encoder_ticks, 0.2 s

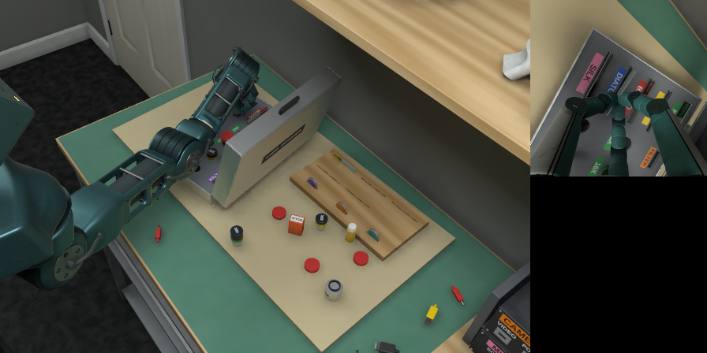R joints -27 70 37 37 -80 95, 671 363 930, 35 12 -93, 29 -96 -2, 0, tips 0 -10 152, 7 4 152, -6 4 151. Torso joints 547. Base. Camera 92 -593 1900, 38 55 -75, 83 -55 1
1744,2847,2469,2472,1135,3124,0,0,-10,152,7,4,152,-6,4,151,547,0,0,2048

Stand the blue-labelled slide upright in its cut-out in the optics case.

1745,2873,2405,2478,1155,3108,1,0,-6,150,0,0,149,-1,1,149,546,0,0,2048
